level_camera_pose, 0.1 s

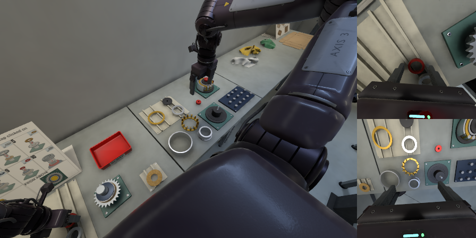R 108 392 501, 0 100 0, 75 0 66, 110. L -425 631 2, 0 100 0, 100 0 8, 62. Base. Camera 674, 0 79 61, 100 0 0
R527598375500600500575500566110 L394658251500600500600500508062 B500500500

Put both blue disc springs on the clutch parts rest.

L395649252500600500600500508082
